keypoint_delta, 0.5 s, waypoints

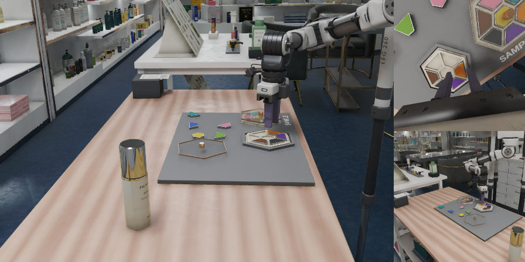R 207 422 1210, 0 100 0, 57 0 82, 34. Base. Camera 479, -1 35 94, 100 2 0

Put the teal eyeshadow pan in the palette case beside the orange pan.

R366486618494500498508500500 B500500500
